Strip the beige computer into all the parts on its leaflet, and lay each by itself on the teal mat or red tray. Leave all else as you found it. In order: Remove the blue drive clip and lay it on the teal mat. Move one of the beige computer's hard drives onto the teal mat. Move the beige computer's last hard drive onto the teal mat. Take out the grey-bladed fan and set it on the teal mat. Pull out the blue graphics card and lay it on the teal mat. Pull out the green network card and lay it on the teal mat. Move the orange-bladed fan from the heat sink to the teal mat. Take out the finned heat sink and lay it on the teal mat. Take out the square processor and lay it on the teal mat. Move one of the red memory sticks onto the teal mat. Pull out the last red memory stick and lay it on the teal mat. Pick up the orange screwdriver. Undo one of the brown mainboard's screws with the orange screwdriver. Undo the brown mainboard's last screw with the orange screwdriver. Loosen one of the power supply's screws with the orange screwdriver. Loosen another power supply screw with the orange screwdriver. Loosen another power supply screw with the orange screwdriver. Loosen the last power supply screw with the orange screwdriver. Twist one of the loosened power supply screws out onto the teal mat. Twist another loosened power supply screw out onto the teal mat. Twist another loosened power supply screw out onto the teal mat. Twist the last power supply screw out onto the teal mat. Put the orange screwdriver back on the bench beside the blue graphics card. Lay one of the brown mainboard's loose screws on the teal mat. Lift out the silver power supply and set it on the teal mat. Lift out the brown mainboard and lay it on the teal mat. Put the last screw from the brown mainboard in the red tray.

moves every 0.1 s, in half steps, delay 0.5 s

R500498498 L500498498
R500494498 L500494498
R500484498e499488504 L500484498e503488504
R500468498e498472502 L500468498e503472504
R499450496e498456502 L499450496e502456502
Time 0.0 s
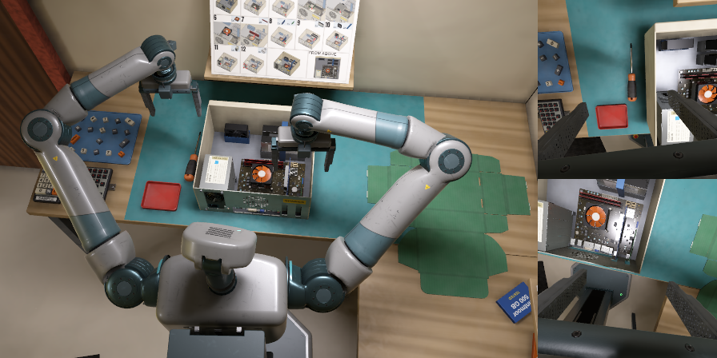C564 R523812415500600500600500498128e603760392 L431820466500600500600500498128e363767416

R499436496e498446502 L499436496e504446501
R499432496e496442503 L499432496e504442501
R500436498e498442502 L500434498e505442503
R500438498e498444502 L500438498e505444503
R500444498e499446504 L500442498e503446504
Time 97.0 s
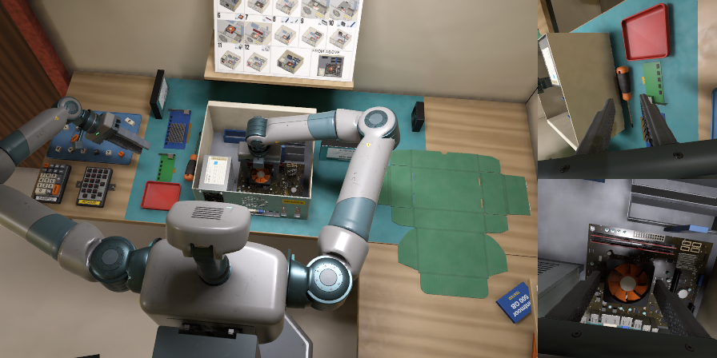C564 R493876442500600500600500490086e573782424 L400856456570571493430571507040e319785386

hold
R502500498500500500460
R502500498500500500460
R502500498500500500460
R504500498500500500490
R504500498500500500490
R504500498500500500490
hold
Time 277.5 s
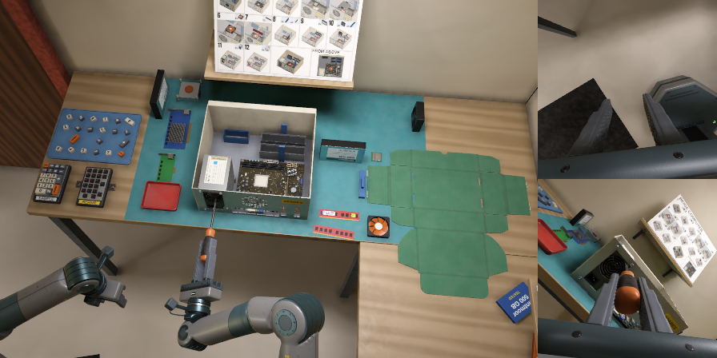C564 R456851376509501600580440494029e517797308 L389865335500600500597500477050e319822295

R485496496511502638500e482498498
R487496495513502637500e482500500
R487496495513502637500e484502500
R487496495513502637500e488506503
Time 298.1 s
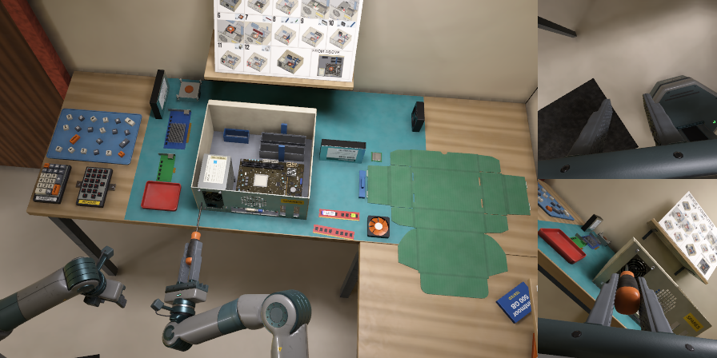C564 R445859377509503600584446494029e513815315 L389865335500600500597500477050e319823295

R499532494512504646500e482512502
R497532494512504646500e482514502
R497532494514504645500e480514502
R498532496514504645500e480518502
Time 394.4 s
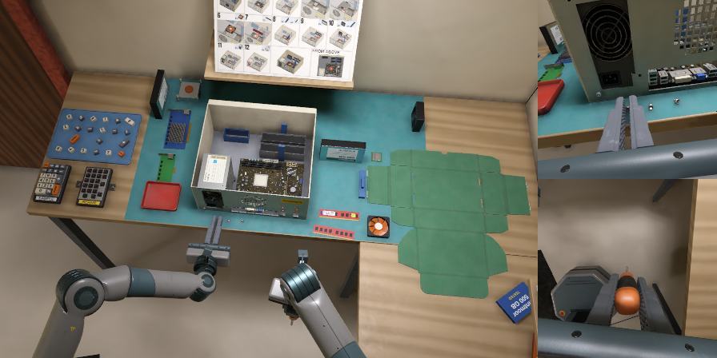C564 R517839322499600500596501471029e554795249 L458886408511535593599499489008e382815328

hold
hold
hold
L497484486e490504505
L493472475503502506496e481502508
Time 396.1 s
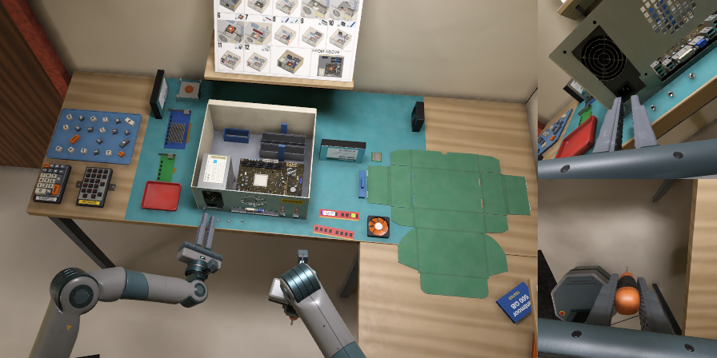C564 R517839322499600500596501471029e554795249 L451880408511516598580557482014e379814328

hold
L498498498
L498498502
L499500514502500500500
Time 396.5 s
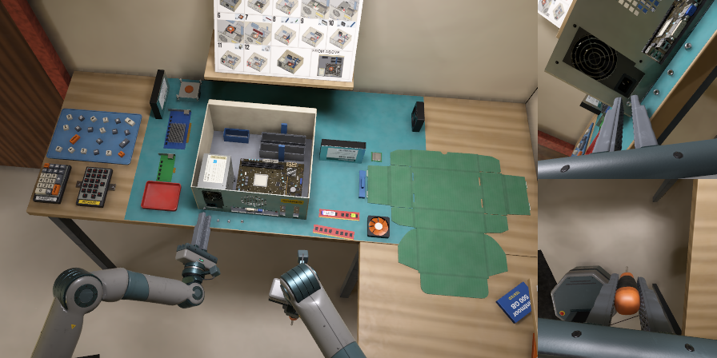C564 R517839322499600500596501471029e554795249 L448882409511509599564576487014e380818330

L501502526
L501504530
L501506528
L500504522
L500502518
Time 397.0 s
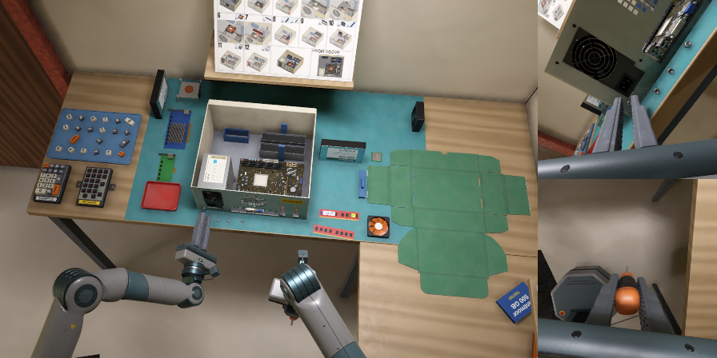C564 R517839322499600500596501471029e554795249 L448882409511509599563576486014e380818330

L499500512
hold
hold
hold
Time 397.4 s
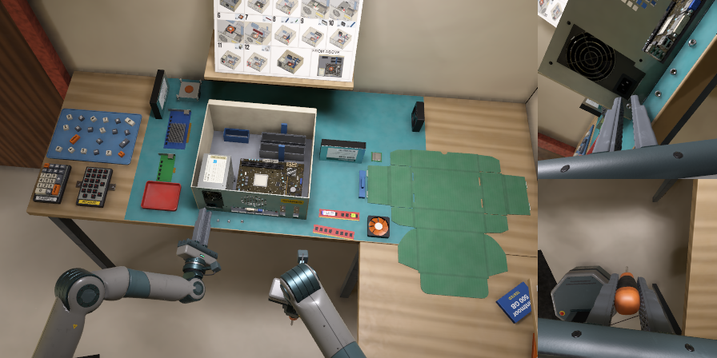C564 R517839322499600500596501471029e554795249 L448883414511508599563576487014e380820330

hold
L498498498500500500486
hold
hold
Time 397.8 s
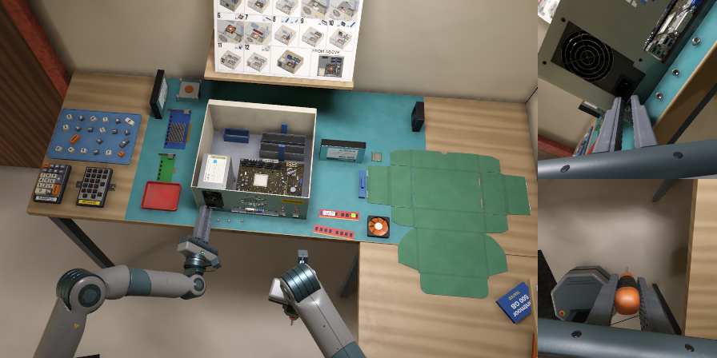C564 R517839322499600500596501471029e554795249 L449883416511508599563576487014e380821330

hold
L496496498497498474500
L494494497493494428500
L490494497489490387500
L487494495484488361500e446550526
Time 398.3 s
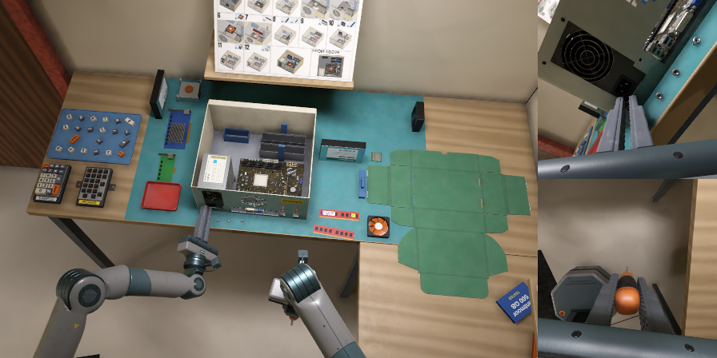C564 R517839322499600500596501471029e554795249 L449883416511508599563576487008e380821330

L485496495483488351500e465532516
L485498495483488349500e482510506
L487500495483488351500e492504503
L487502495483488351500e498500500
L489504495483488351500e500500500
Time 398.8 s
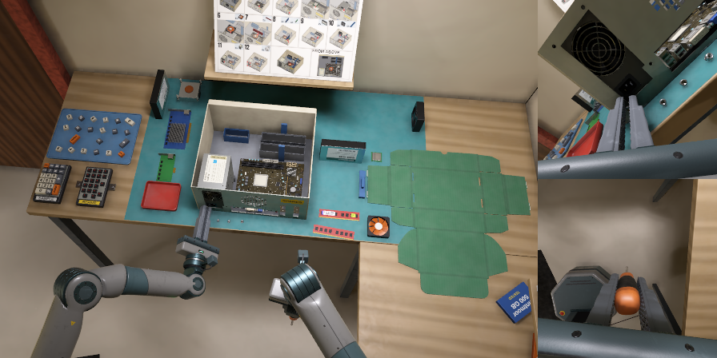C564 R517839322499600500596501471029e554795249 L448883416511508599583555487008e375825333

L489506495483488351500e502502500
L492506497483488353500e502502500
L494508499483488353500e504504500
L496508498484488363500e506504499
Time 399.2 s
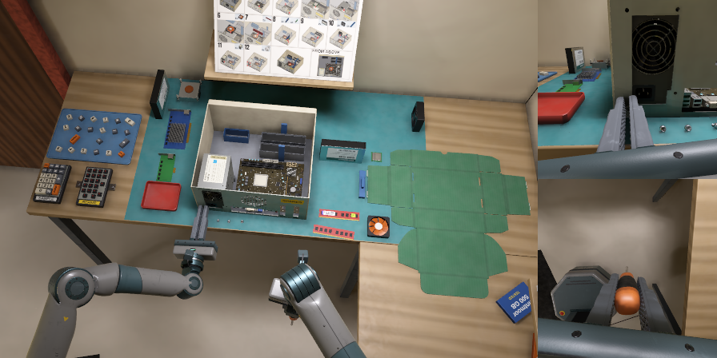C564 R517839322499600500596501471029e554795249 L446883417511508599597477491008e370829335

L498504496490492401500e506504499
hold
L498500496498498476500
L498498496
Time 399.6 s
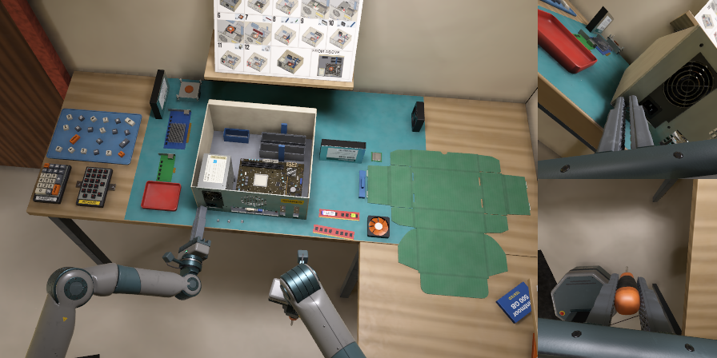C564 R517839322499600500596501471029e554795249 L445884416511508599550413502008e370828335

hold
hold
L497498494500500502500
L497498488501500506500
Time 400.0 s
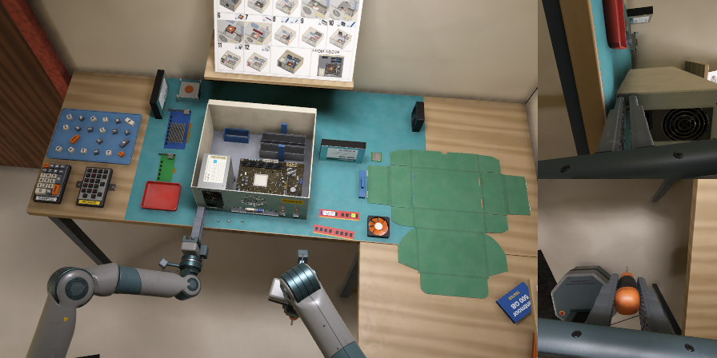C564 R517839322499600500596501471029e554795249 L445885416511508599492401509008e370828335

L496498480500502516500
L498496476498504542500
L500494476496508575500
L502490480494514603500
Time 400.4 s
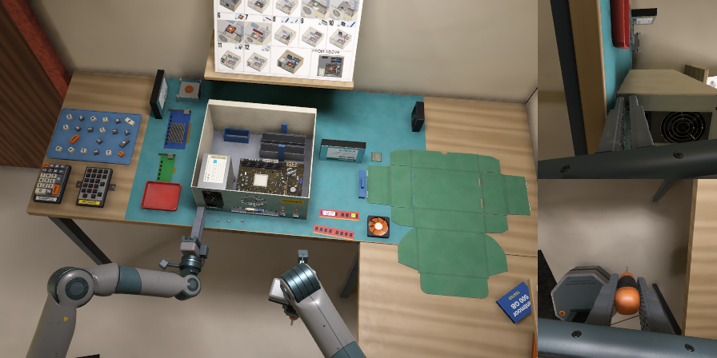C564 R517839322499600500596501471029e554795249 L445885416511508599488401510008e370828335

L502486484494518623500e563400449
L503484486493522633500e572394438
L501484488494526635500e572402434
L497488490493530631500e549426449
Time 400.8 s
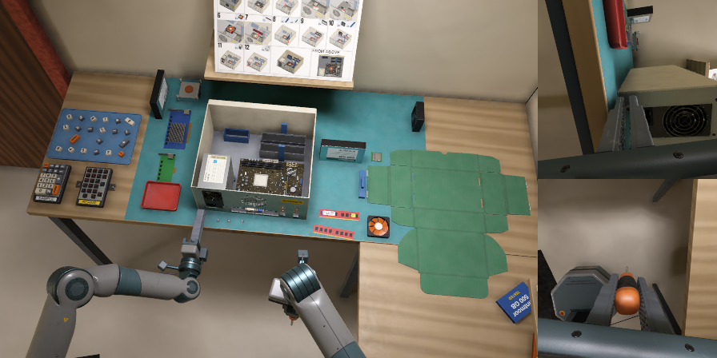C564 R517839322499600500596501471029e554795249 L445885413511510599501401510008e371826334

L493496491492532623500e525450465
L493504493493530609500e501476488
L493508495495528591500e488496503
L496512496496520565500e481512514
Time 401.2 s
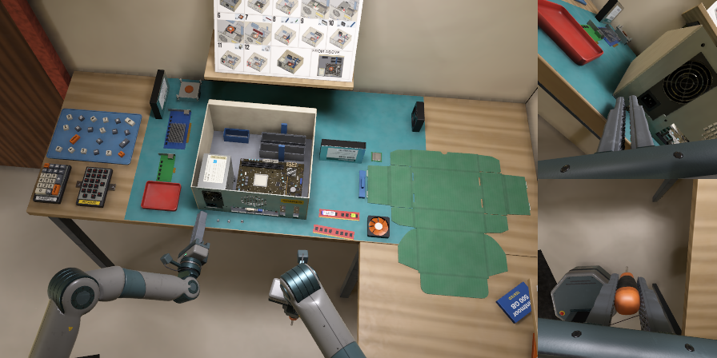C564 R517839322499600500596501471029e554795249 L446884411511520597563423508008e380812328

L498518496e482526520
L500516498e488528519
hold
hold
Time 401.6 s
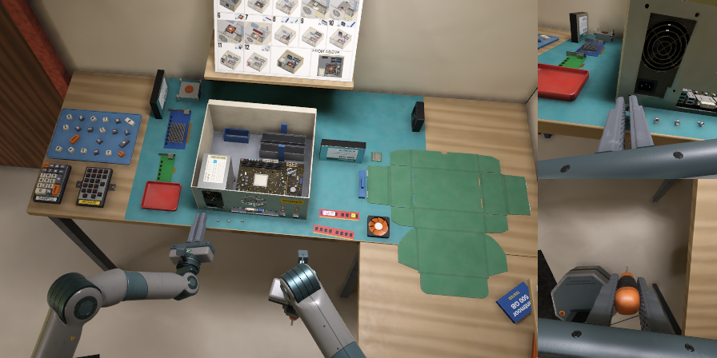C564 R517839322499600500596501471029e554795249 L445883410510531595598478496008e385801321

hold
hold
L498498498500500500510
hold
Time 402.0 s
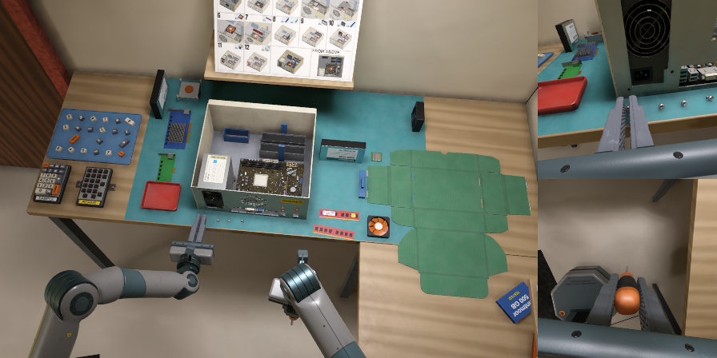C564 R517839322499600500596501471029e554795249 L445886410510534593599499490008e382803323

hold
hold
hold
hold
L497486486e486502505
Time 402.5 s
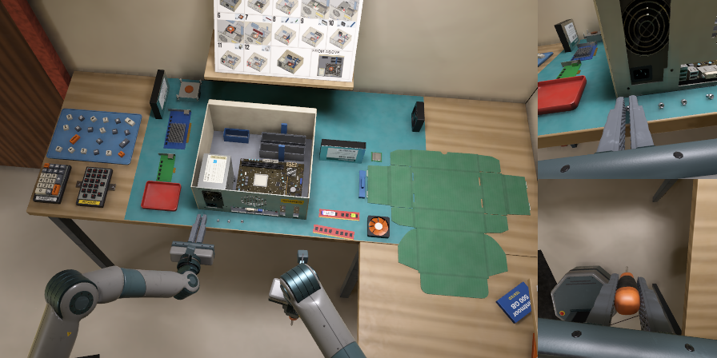C564 R517839322499600500596501471029e554794249 L445887410510534593599500490016e382804324

L495474474e471498509
L492460461e459494510
L491452455e453490511
L493450452e453492511
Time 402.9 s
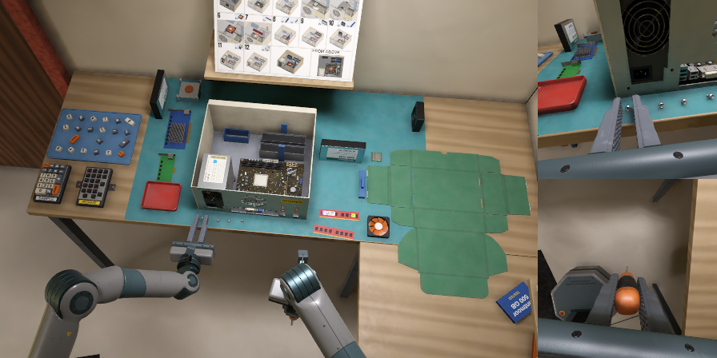C564 R517839322499600500596501471029e554794249 L445887410510534593599500490018e382804324

L493452454e457496510
L495466466e471502509
hold
hold
